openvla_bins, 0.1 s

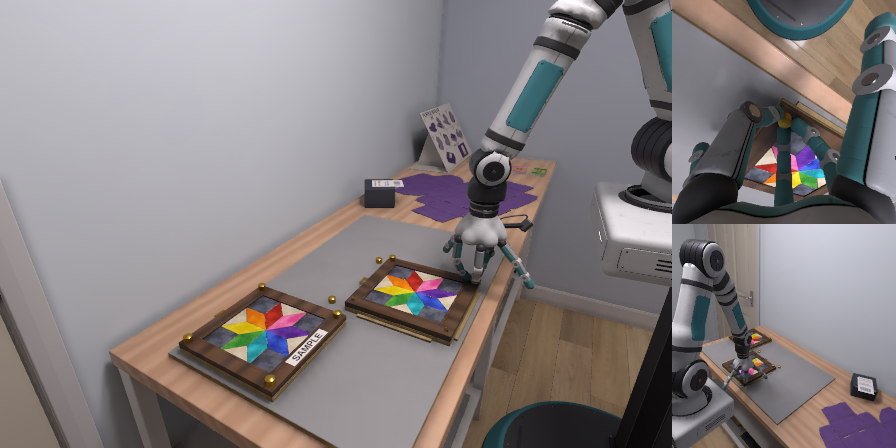R 317 114 888, 3 92 40, -79 26 -55, 15, tips 0 -14 147, 108 -34 133, 10 14 146, -9 13 147, -107 -35 134. Base. Camera 520, -3 -92 -40

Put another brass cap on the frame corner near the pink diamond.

128 128 128 128 128 128 18 128 128 128 128 128 128 128 128 128 128 128 128 128 128 128 128 128 128
